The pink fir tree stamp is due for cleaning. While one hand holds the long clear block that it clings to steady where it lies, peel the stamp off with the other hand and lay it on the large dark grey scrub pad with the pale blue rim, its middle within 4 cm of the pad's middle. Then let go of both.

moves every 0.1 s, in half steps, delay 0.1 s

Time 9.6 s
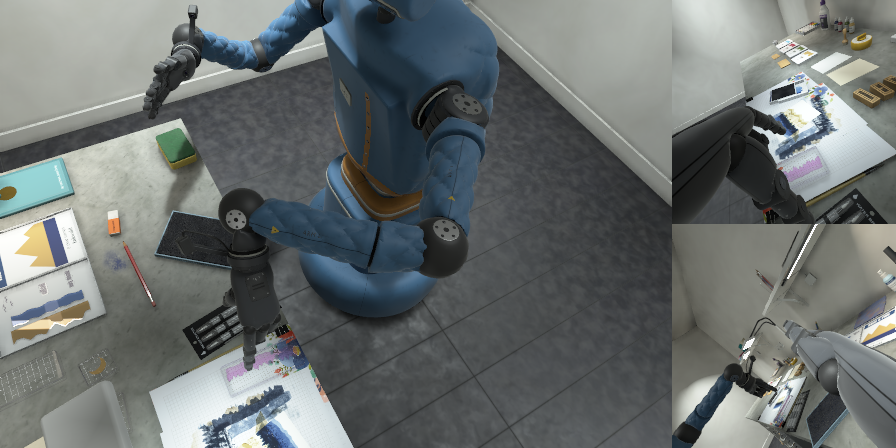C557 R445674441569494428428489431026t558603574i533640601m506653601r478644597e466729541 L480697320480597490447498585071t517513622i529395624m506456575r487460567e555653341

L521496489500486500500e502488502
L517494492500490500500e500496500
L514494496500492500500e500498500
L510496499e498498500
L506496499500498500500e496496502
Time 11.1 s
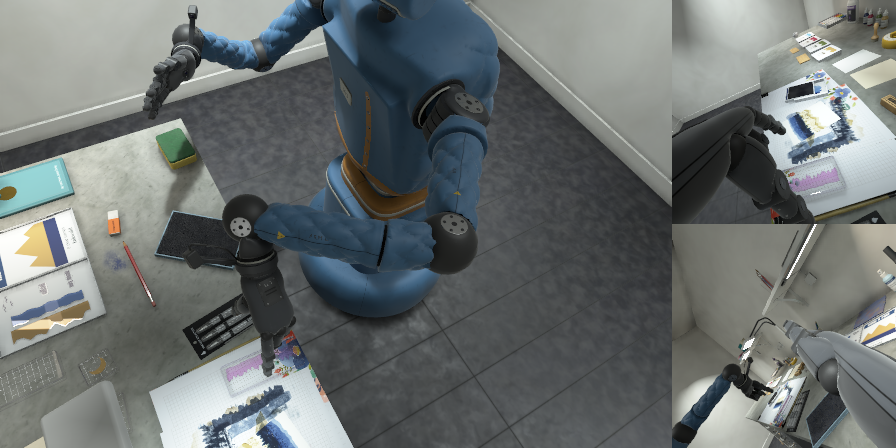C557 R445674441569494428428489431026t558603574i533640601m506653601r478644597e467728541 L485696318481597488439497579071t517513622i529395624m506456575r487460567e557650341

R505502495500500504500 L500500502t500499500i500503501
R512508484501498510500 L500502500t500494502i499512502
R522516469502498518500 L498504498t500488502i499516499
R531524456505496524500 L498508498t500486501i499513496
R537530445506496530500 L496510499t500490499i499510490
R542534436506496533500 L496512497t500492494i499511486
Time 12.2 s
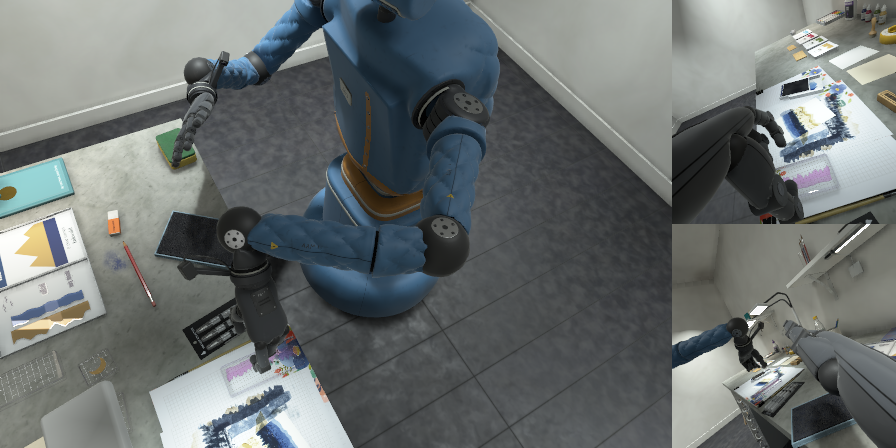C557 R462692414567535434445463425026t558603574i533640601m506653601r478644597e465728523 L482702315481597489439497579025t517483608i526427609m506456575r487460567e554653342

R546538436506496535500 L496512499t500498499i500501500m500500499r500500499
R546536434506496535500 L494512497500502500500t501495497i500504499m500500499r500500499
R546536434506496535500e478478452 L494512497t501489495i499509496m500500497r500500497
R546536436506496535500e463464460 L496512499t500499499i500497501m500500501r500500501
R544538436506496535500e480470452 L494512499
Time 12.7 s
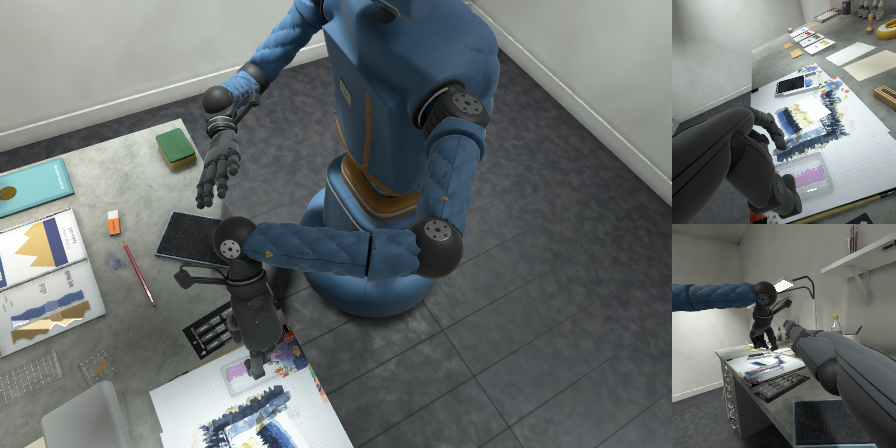C557 R476705393551562441465452419026t558603574i533640601m506653601r478644597e461723510 L480707314481598489440497580013t518475607i526435606m506456573r487460564e553655342

R546536436506496533500e504482439 L494510497
R548538435506496533500e518488435 L494512497
R548538435506496535500e524486433 L494512499
R548538435506498535500e524482433 L494512499
R548538435506498535500e510466434 L496512497
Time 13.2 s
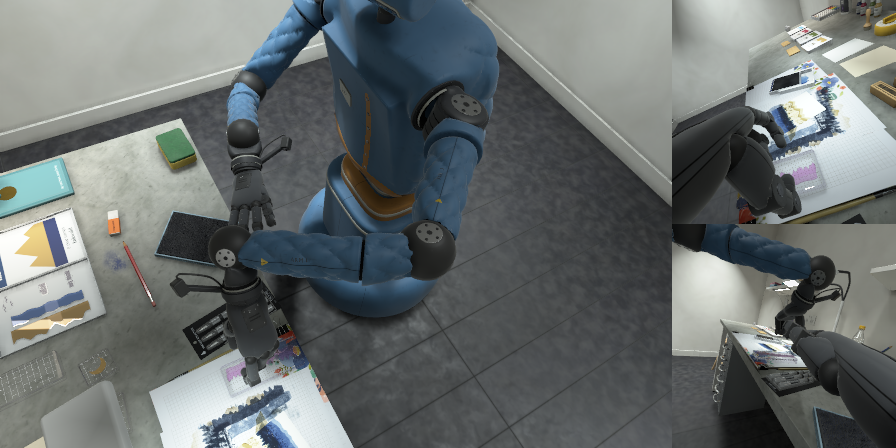C557 R488718374530580447485449415026t558603574i533640601m506653601r478644597e465719492 L478711312481597489440497580021t517479608i526428609m506456575r487460567e550657342

R548538435506496535500e499448432 L494512497
R544538436506496533500e501438431 L494510499
R541538438506496530500e509436430 L494512499
R533536445503498524500e518442437 L496516499
R524534451502498516500e524452447 L498518498
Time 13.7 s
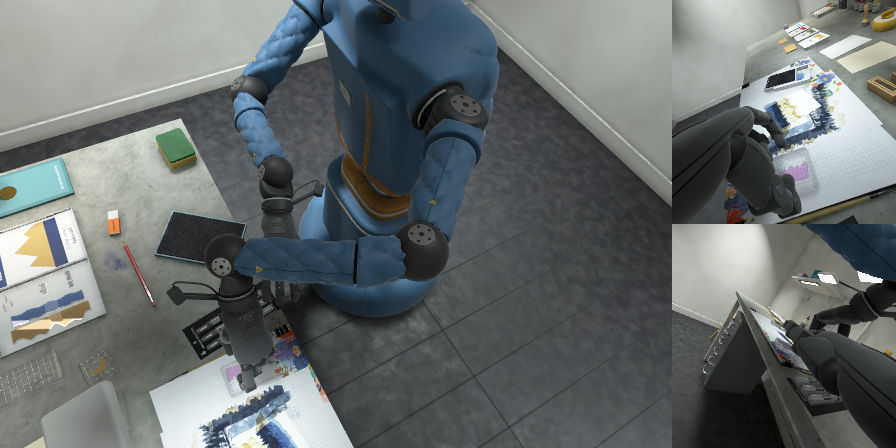C557 R499728358508588453503452412026t558603574i533640601m506653601r478644597e468703474 L476716311481597489440497580021t517479608i526428609m506456575r487460567e548659343

R513528460501500508500e525464457 L498518500
R504522471 L498520502
R500514482 L500514504
R501508492 L500508504
R502500498
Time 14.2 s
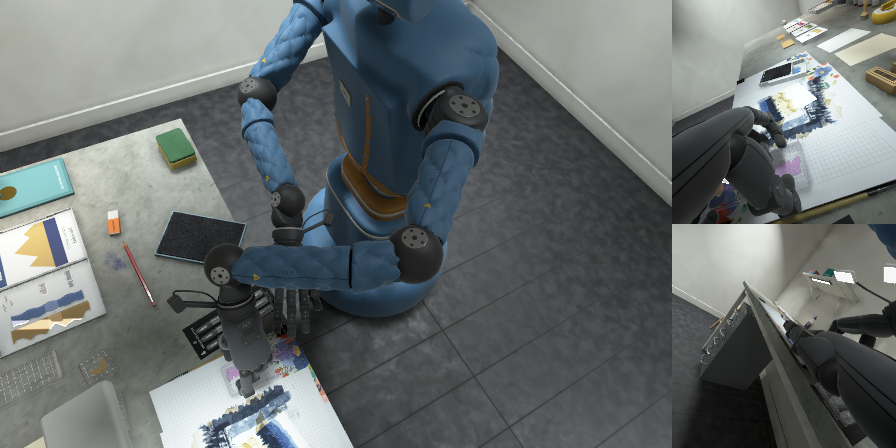C557 R501736349503589454506453412026t558603574i533640601m506653601r478644597e474699466 L476721311481597489440497580021t517479608i526428609m506456575r487460567e547661343

hold
L502496502
hold
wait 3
R501496506
hold
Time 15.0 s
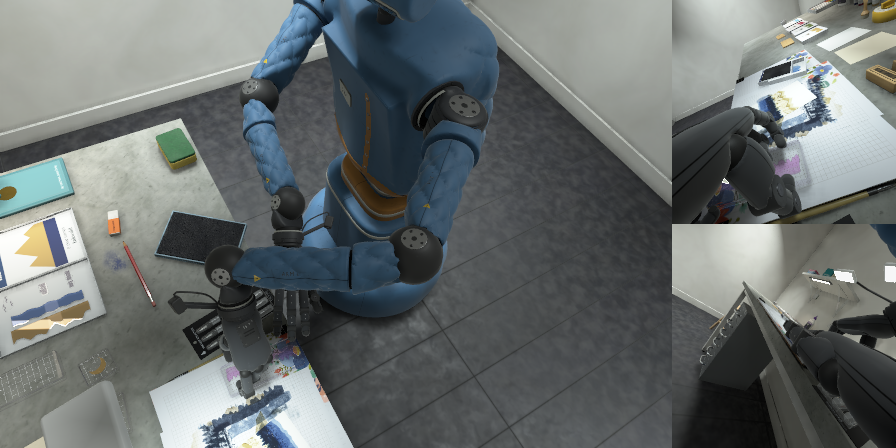C557 R501736348503588453505453412026t558603574i533640601m506653601r478644597e474699466 L476722311481597489440497580021t517479608i526428609m506456575r487460567e547661343

R502496504
hold
hold
R500498504
R500504504
R500510504
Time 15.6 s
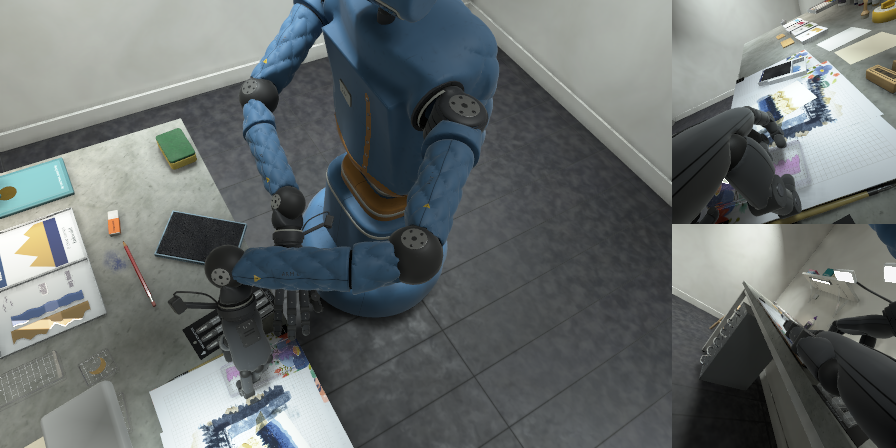C557 R501737349503588453505453412026t558603574i533640601m506653601r478644597e474699467 L476722311481597489440497580021t517479608i526428609m506456575r487460567e547661343

R502510502
R500508502m500499501
R500508504m500499502
R500506504m500499502
R500506502
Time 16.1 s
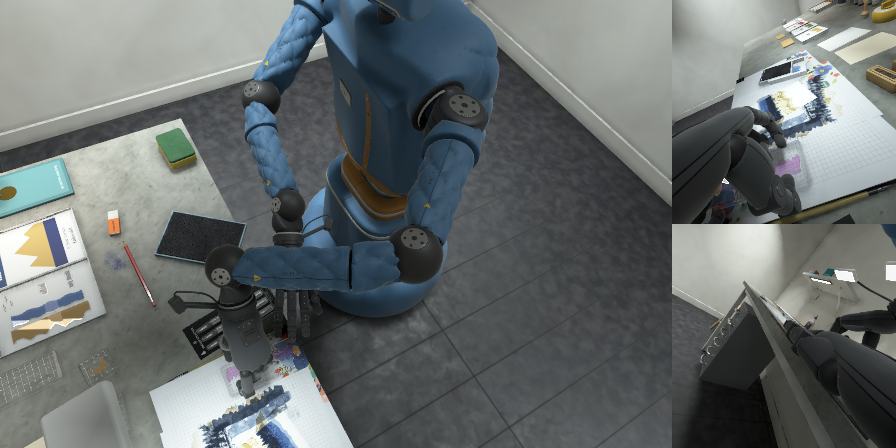C557 R501739349503588453505452412028t558603574i533640601m506656598r478644597e475701467 L476722311481597489440497580021t517479608i526428609m506456575r487460567e547661343

Rm500496505
hold
Rm500495506
Rm500495507
Rm500494507
R500502504 L500500502
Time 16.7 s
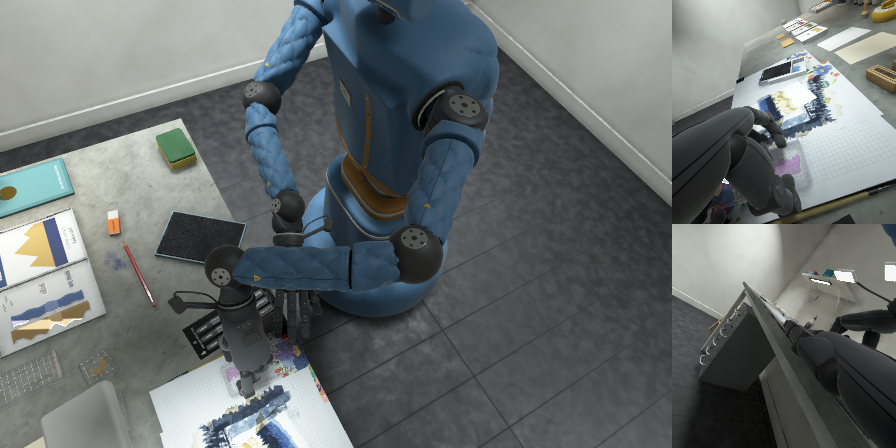C557 R501739349503588452505452413028t558603574i533640601m506656598r478644597e475701467 L476722311481597489440497580021t517479608i526428609m506456575r487460567e547661343

R500504504 L500504502498502500500
Rm500493508 L500504504
Rm500491510 L502502504
R500504504 L502500502
Rm500490511
